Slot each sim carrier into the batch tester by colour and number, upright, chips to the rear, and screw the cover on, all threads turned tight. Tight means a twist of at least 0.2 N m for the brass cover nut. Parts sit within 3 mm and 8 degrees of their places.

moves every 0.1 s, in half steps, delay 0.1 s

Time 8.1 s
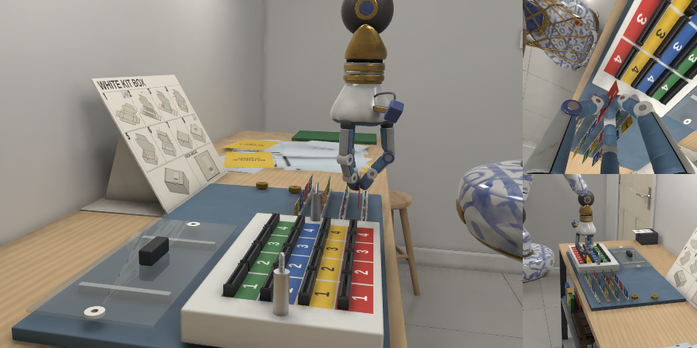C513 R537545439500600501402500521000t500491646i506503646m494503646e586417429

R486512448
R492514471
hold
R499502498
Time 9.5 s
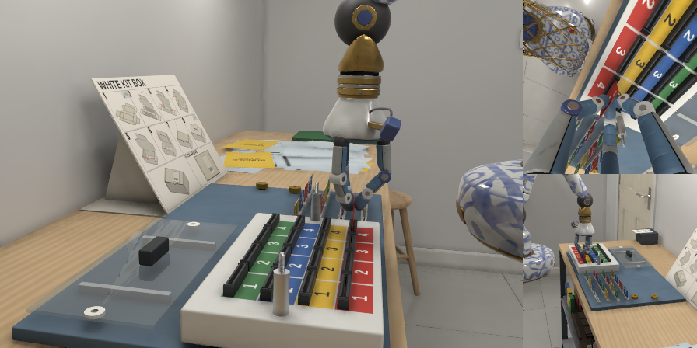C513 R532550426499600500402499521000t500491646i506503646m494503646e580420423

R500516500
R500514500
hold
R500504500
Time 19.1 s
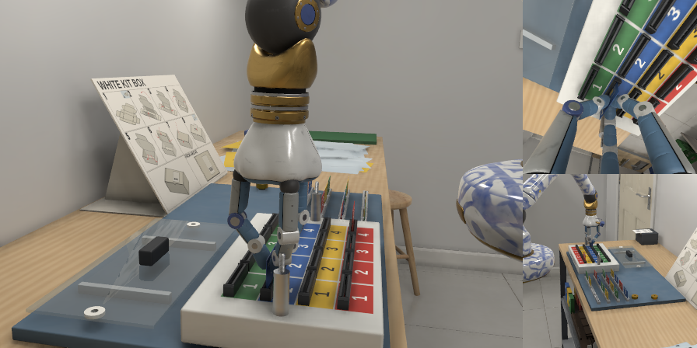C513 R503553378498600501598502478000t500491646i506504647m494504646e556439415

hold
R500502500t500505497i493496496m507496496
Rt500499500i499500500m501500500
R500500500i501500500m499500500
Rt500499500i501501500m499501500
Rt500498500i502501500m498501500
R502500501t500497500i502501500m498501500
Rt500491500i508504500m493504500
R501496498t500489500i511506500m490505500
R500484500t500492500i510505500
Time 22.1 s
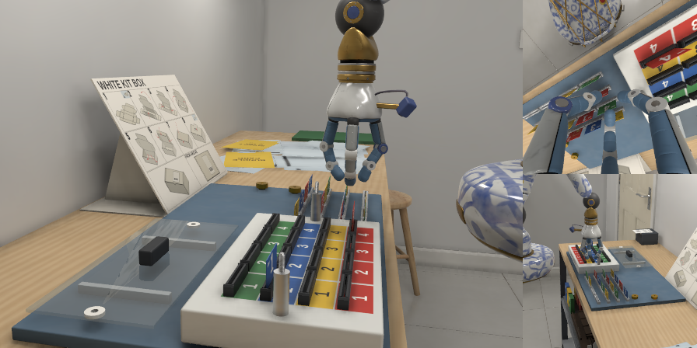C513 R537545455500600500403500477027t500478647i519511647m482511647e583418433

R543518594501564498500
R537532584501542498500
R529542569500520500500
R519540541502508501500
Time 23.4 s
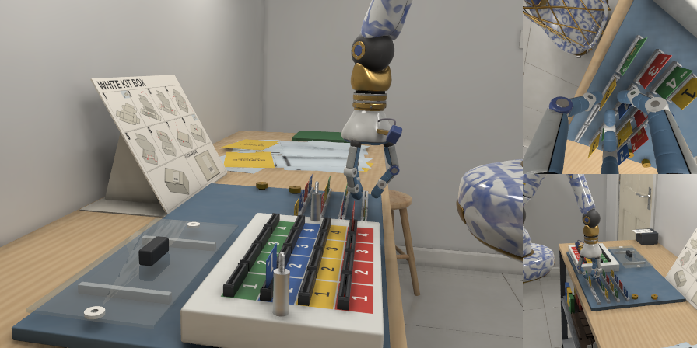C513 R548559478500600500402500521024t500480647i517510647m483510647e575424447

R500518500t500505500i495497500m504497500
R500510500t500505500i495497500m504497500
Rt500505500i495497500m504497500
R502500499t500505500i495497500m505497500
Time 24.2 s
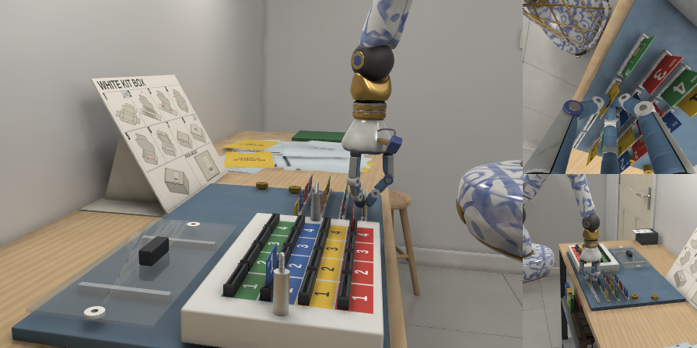C513 R548562478500600500402500521003t500491647i507505648m492505647e572427450

R500472500t500506497i493495495m506496496
R501448498t500511495i487493492m509494493
R498430493t500513493i485491490m512492490
R489436474
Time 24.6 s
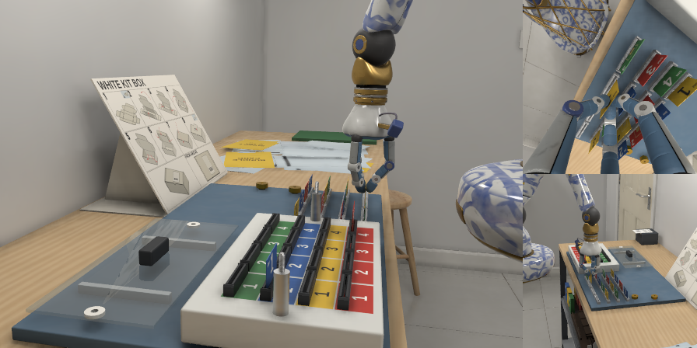C513 R548553478499600500402499520000t500492647i506504647m494504647e577423446

R479452450t500511494i487491491
R470474424
R462492409
R460500403
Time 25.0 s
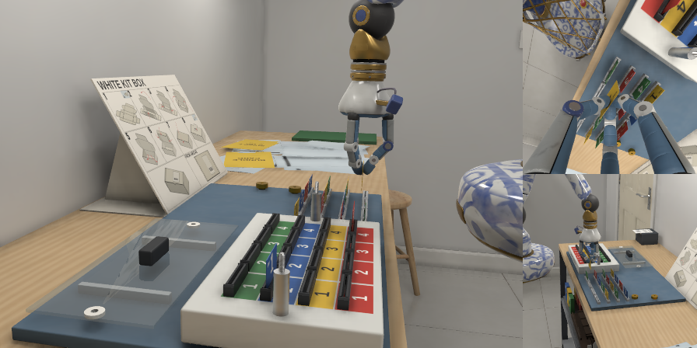C513 R543544465499600500402499521000t500492646i506504646m494504646e585418437

R461500401e492504456
R461500401
R461500401
R460500403
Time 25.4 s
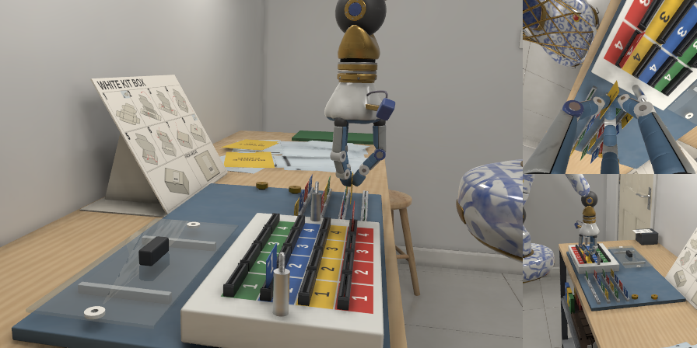C513 R535544445499600501402499521000t500492646i506504646m494504646e584418427

R459500400
R461500401
R460500403
R460498404
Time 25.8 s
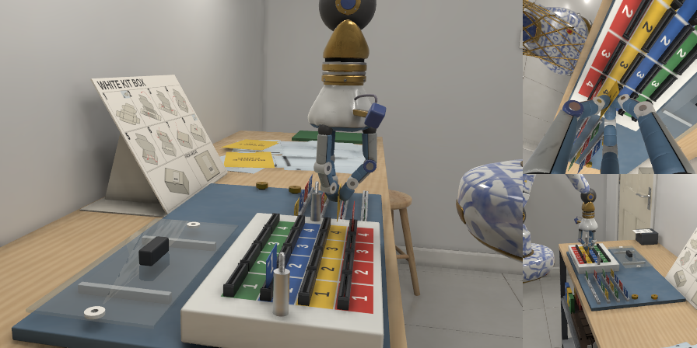C513 R525545420499600501402499521000t500492646i506504646m494504646e581420418

R462500403
R464504410
R468508426498502501500e482524457
R479512450i488490492m513492492e484520468
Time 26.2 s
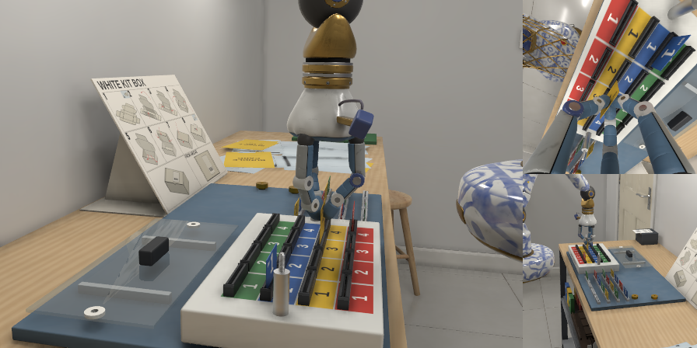C513 R517545399499600500402499521000t500492646i506504646m494504646e577425408

R490514472
R495508490
hold
R499500502
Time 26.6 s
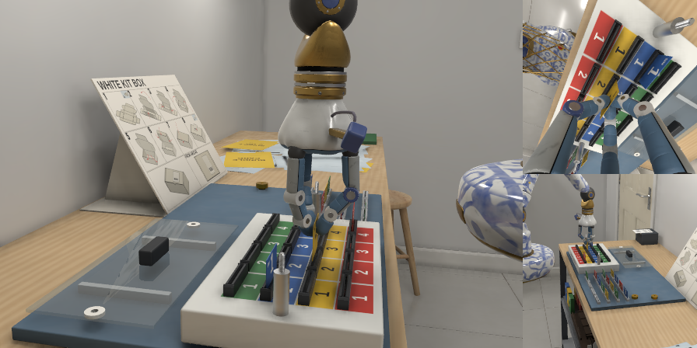C513 R515547394499600500402499521000t500492646i506504647m494504646e574428403

hold
hold
R502504501
R501510502
R499514502
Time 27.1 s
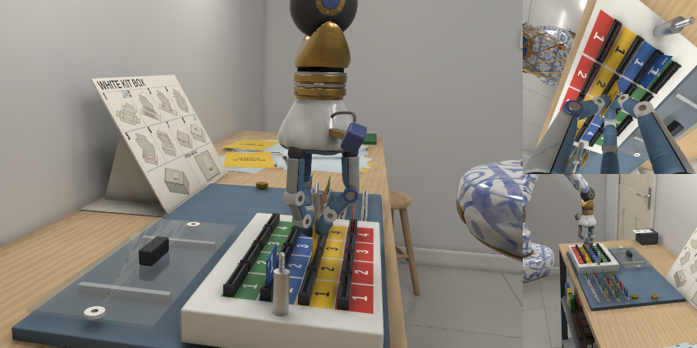C513 R515548394499600499402499521000t500492646i506504647m494504646e574428404

R500516500
R501516498
R500518500
R500514500
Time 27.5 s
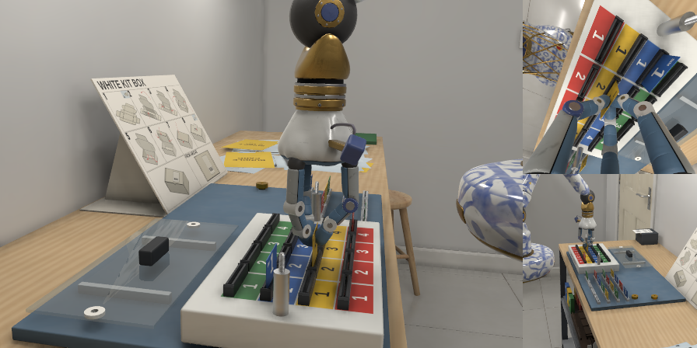C513 R515551394499600499402499521000t500492646i506504647m494504646e572430403

R500508500
R500506500
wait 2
R499504502t500506497i494495496m506496496
R499502502t500499500i499500500m501500500
Ri501500500m499500500
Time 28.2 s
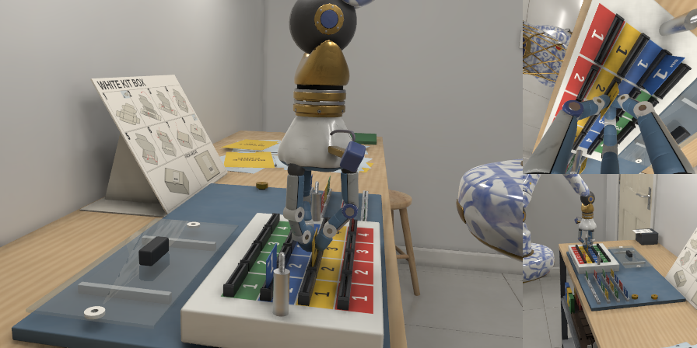C513 R515552394499600499402499521000t500492646i506504647m494504646e572430403

R500502500t500499500i501501500m499501500
R500500500t500498499i502501499m498501499
Rt500498500i502501500m498501500
R499498502t500491500i508504500m493504500
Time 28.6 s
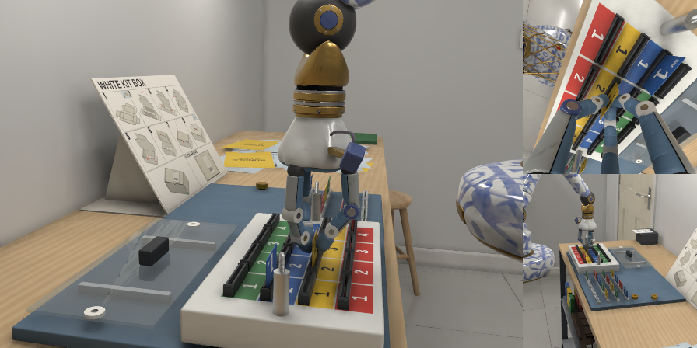C513 R515553394499600499402499521004t500489646i508505647m492506646e572431403

R498496501t500489500i511506500m489505500
R500486500t500491500
R500474500
R503456505i503501500
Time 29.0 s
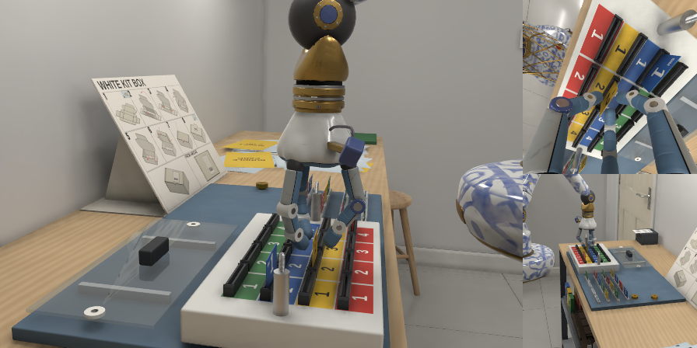C513 R515550394499600499402499521025t500479646i517510646m483510646e572430403

R505444512
R515454534
R525476556
R533498572
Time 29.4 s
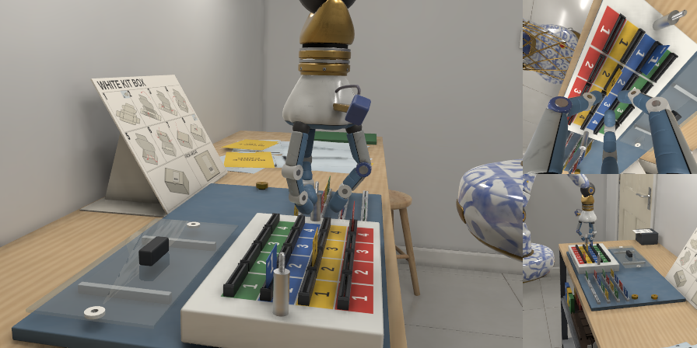C513 R517541399498600499402499521028t500478646i519511646m481511646e578424407

R539510585
R541516592502500499500
R541516592
R540516589
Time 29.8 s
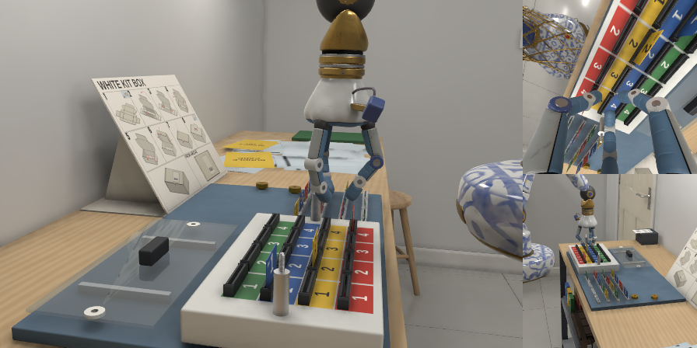C513 R526543419499600500402499521028t500478646i519511646m481511646e582420416

R539516591
R541518592
R540518589
R540518589
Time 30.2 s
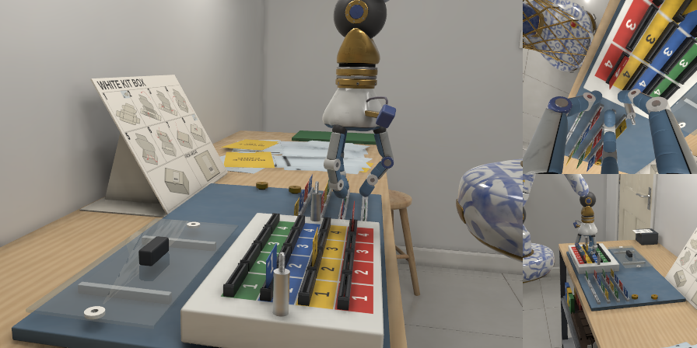C513 R534547439499600500402499521028t500478646i519511646m481511646e582419425

R538520589
R535526579
R529532563500498500500
R518532539
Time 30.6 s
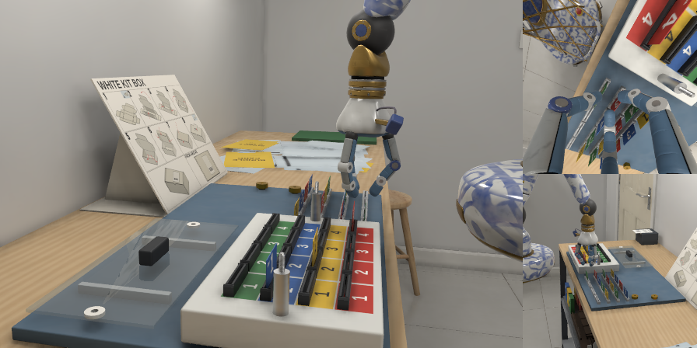C513 R542552457499600500402499521028t500478646i519511646m481511646e580419434

R507524519
R503512505
hold
hold
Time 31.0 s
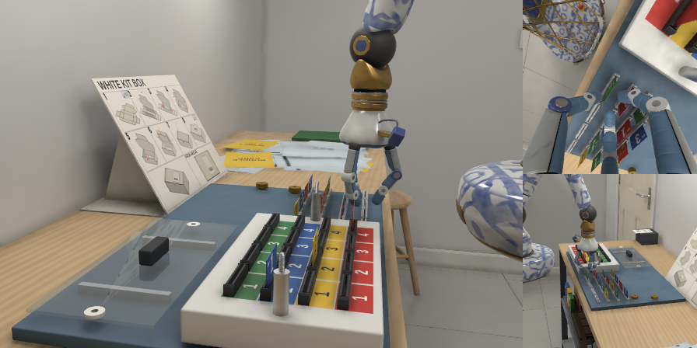C513 R544556461500600500402500520028t500478646i519511646m481511646e576422439

hold
hold
R498514499t500505500i496498500m504498500
R498526499
R500524500t500505500i496498500
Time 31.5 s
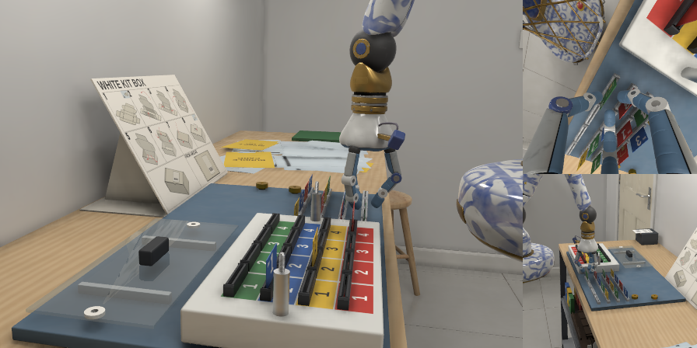C513 R544559461500600500402500520024t500480647i518510646m482510646e575423439

R502518501500502500500t500505500i496498500m504498500
Rt500505500i496498500m504498500
R500502500t500505500i496498500
Rt500505500i496497500m504498500
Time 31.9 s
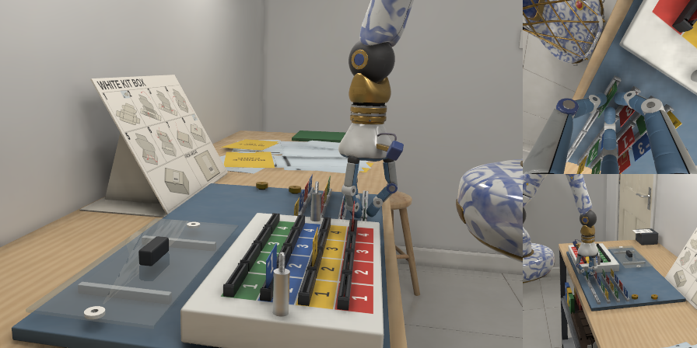C513 R544562461500600500402500521013t500487647i513508647m487508646e572425441

Rt500505500i496497500m504498500
Rt500505500i496497500m504498500
R500498500t500505500i495497500m504497500
R500490500t500499500i500500499m504497500e506496487
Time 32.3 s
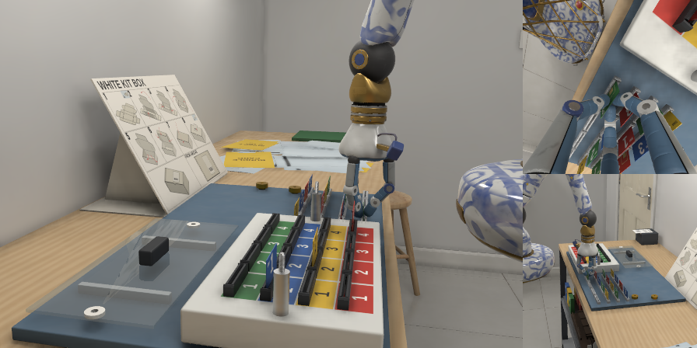C513 R544562461500600500402500521005t500491647i510506647m490506647e572425441

R501478498t500499499i500500499m505497499
R496456493t500501499i498498499m504497499
R489438488500496500500t500509497i493495497m505497497
R476428474501478498500t500513495i488492494m508495495
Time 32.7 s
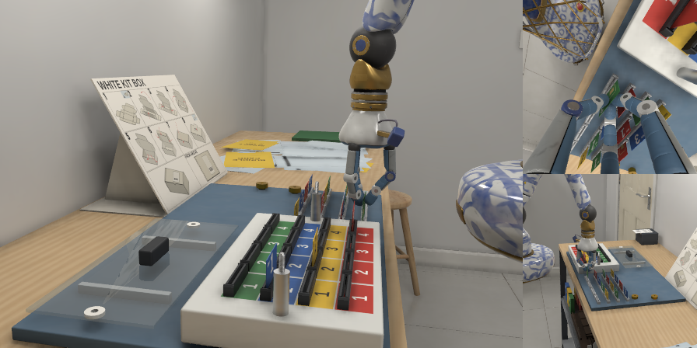C513 R543554460499600500402499521003t500490647i509505647m494504647e576422437

R463426462501458498500t500515493i485491491m511492492
R456440458502434501500t500513493m511491491
R458456458502414501500i487490491
R460470459500406500500
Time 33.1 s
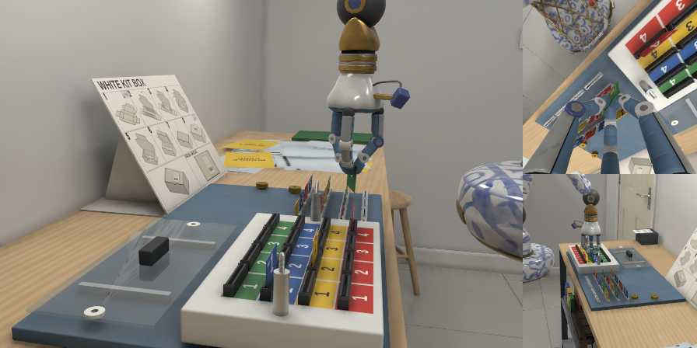C513 R536540452500600501402500482000t500493647i506505646m494505646e586417432

R462478459500404500500i488490491m511491492
R462482459500404500500
R462484459500404500500
R461488461500404500500
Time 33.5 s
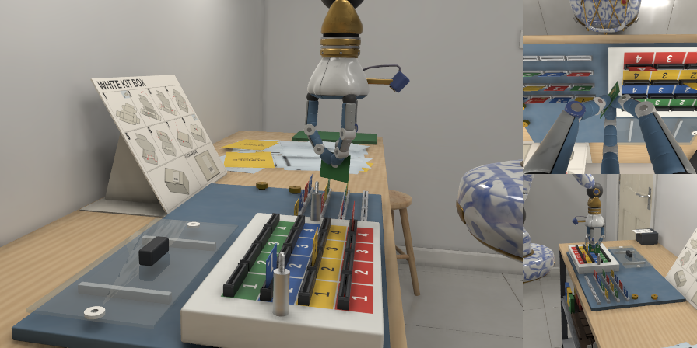C513 R527535443500600501440501420000t500493647i506505646m494505646e587417432

R460488459498404499500
R460488459500406500500
R460490459500406500500i489489492m510490493
R462492459500404500500e476510495
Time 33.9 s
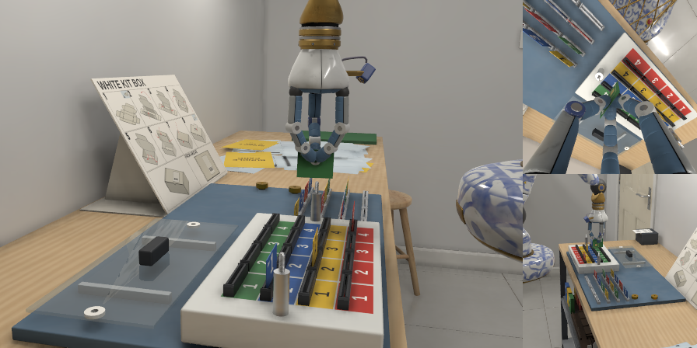C513 R518533433500600501509501400000t500493647i506505646m494505646e583418432

R461494461499404502500
R460500459498404501500
R458508458498406499500
R455524455500410500500
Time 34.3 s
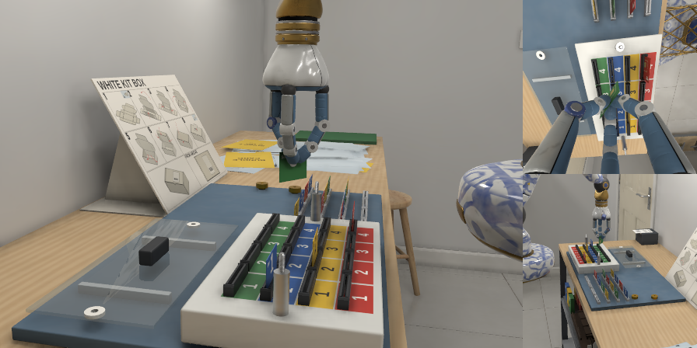C513 R510532424500600501574500432000t500493647i506505646m494504646e577421431

R456542453500418500500
R467554465499446502500
R481560480499476502500
R493546489499492502500
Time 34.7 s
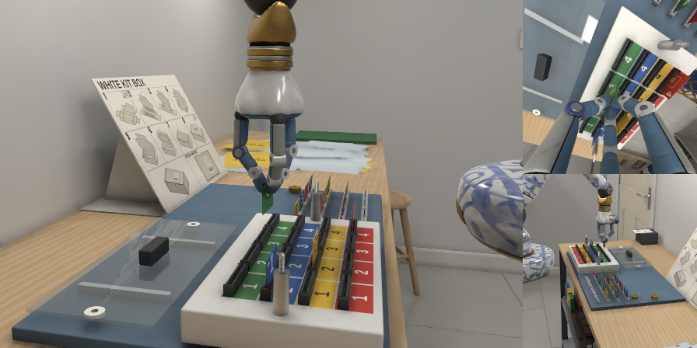C513 R502542415501600501597500477000t500493647i506505646m494504646e566429431

R499530498i489488491m509490492
R502514501
hold
hold
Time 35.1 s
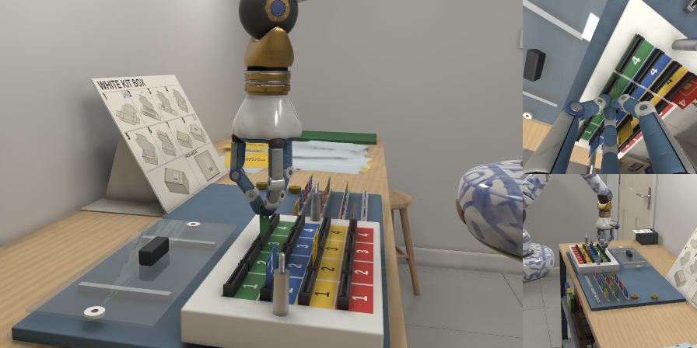C513 R501548414500600501598500479000t500493647i506504646m494504646e561432431

Rm509491493
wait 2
R498504499501500504500
R498508499500498506500m508490494
R500512500
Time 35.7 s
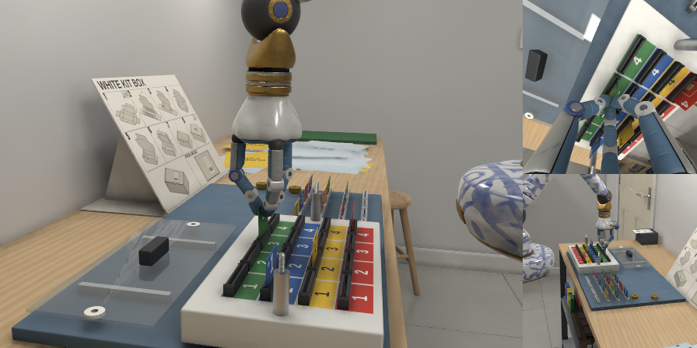C513 R501549414498600502598503479000t500493647i506504646m494504646e562432431

R500516500
R500518500
R500518500
R500514500
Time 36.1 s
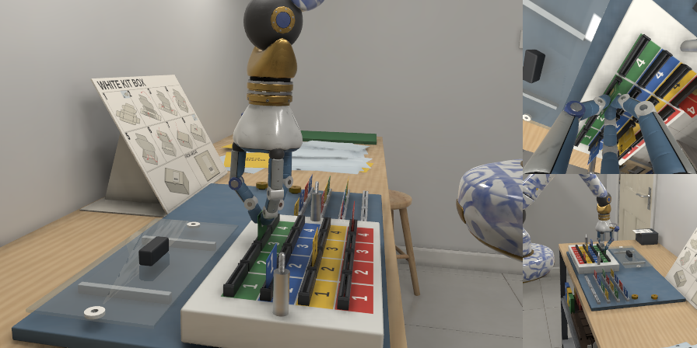C513 R501552415497600501598503479000t500493647i506504646m494504646e561433431

R501510498
Ri490488492m507490494
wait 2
R500506500t500506496i495494496m504495497
R501502498t500501500i499500500m500500501
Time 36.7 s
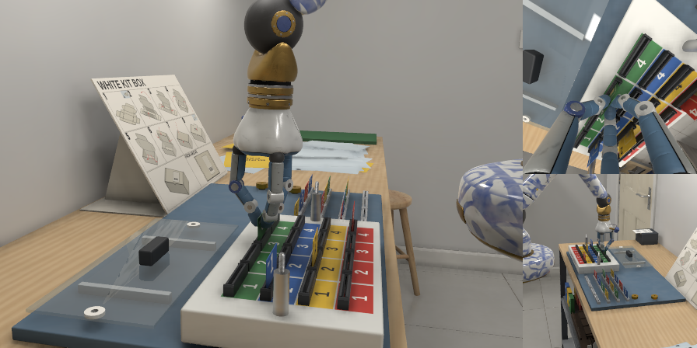C513 R501552415497600501598504479000t500493647i506504646m494504646e560434431

Rt500499500i501501500m499501500
Rt500499500i501501500m498501500
Rt500498499i502501499m498501499
R502500501t500498500i502501500m497501500
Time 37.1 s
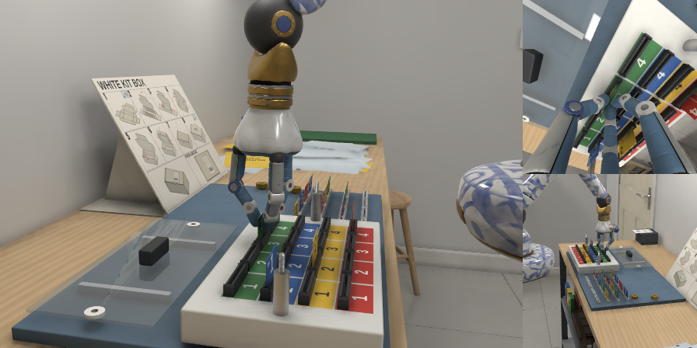C513 R501553414497600501598503479003t500490648i507505646m493505646e560434431

R502498501t500491499i509504500m491504500
R502494501t500488499i511506500m489506500
R500484500i509504500m491505500
R503472505502502501500t500495500
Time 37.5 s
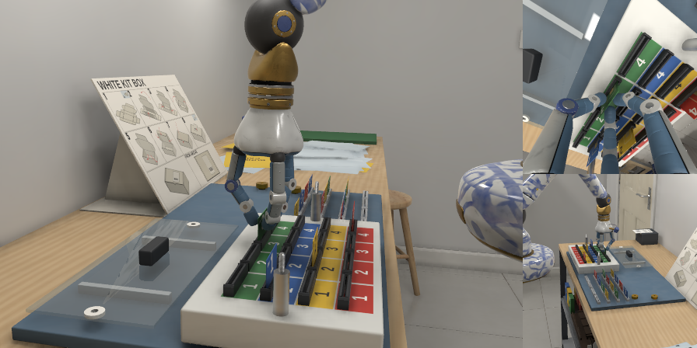C513 R501552414497600501598503479017t500483647i513508646m486508646e560433431

R509454517502504501500i502501501e531474501
R517442534500508500500e541466508
R529456563498526499500
R537480584498546499500
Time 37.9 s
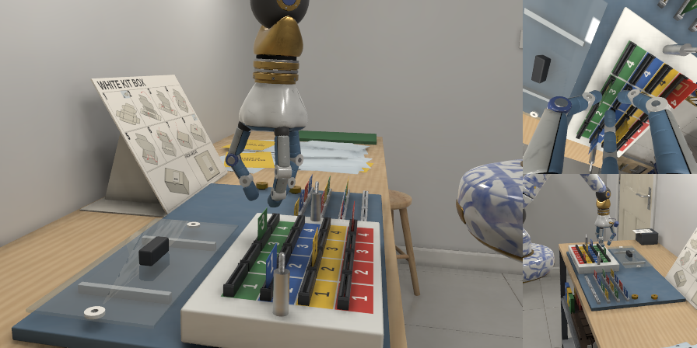C513 R503543418496600502597504476028t500478647i519511646m481511646e567428432

R541500592501568498500
R542510590501586498500
R539510585500594500500
R538510582498596499500
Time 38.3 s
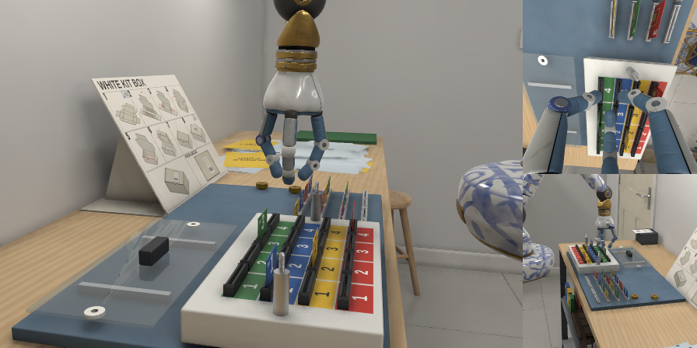C513 R511541438498600502574503432028t500478647i519511647m481511646e574423436

R537510580499598498500
R535510579501598498500
R535510579500596500500e498502506
R537510578498596499500e496504507
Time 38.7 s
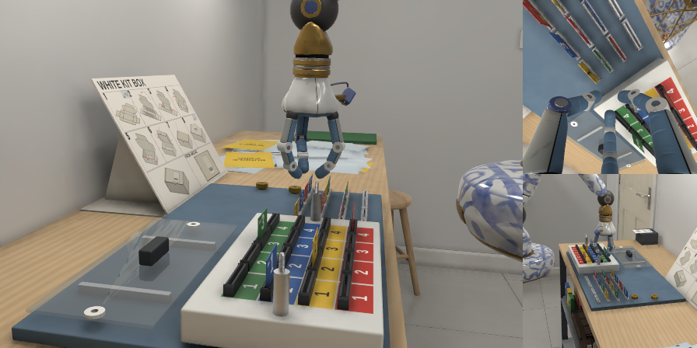C513 R519543454499600502517502401028t500478647i519511647m481511646e575422439

R537510578498596499500
R537510580500596500500
R537510580501596498500
R537510580500596500500
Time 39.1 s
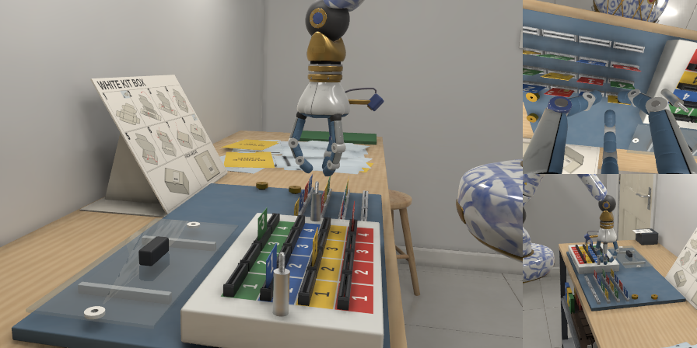C513 R528546474500600501438501422028t500478647i519511647m481511646e574423442

R536510582500596500500
R539512585498596499500
R541512592500582500500
R544514597500566500500e482526540
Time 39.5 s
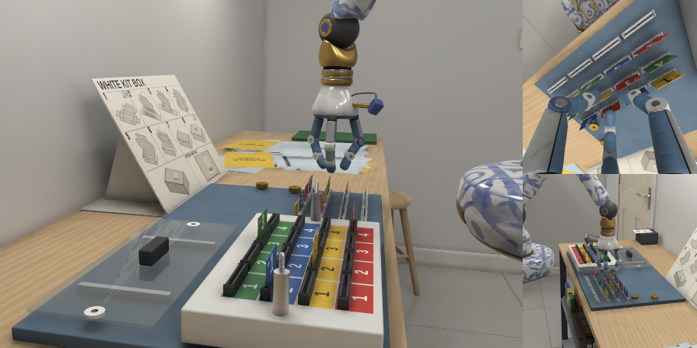C513 R536548492500600500401500485028t500478647i519511647m481511646e571427448

R543522588500544500500
R534530575502522501500
R521532548502508501500
R508528521
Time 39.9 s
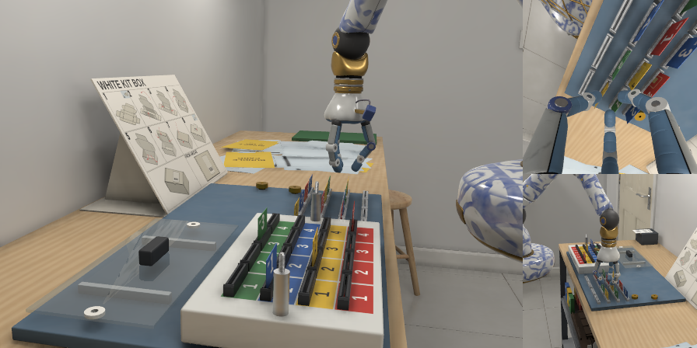C513 R545553512500600500402500521028t500478647i519511647m481511646e568433459

R503516505
hold
hold
hold
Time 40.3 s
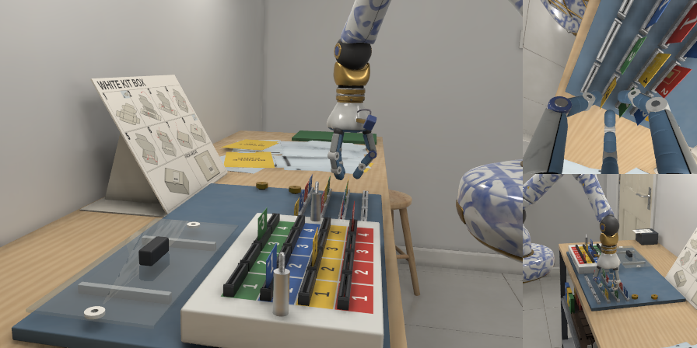C513 R546557515500600500402500521028t500478647i519511647m481511646e567435462

hold
R500512500t500505500i496497500m503498500
R500524500
R498524499t500505500i495497500m503498500
R500518500t500505500i495497500m504498500
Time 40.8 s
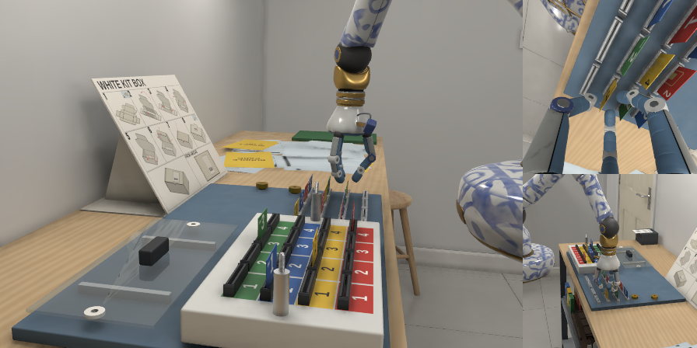C513 R546559515500600500402500521023t500481647i516509647m482510646e566437463

R500508500t500505500i495497500m504498500
R500502500t500505500i495497500m504498500
Rt500505500i495497500m504498500
Rt500505500i495497500m504498500
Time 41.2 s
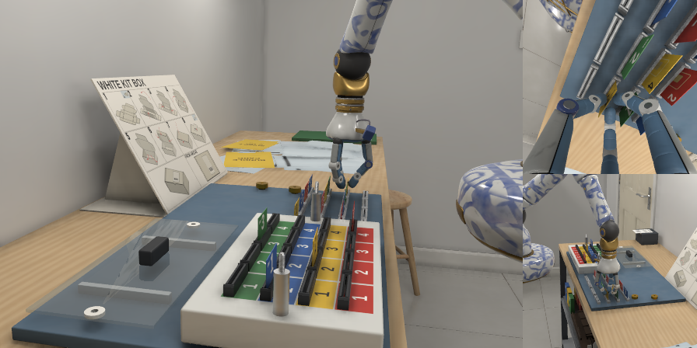C513 R546562515500600500402500521012t500487647i511506647m486508646e565438464

Rt500505500i495497499m504498500
R502498499t500501500i499499499m504497500
R502488499m504497500
R500472500t500499499m504497500
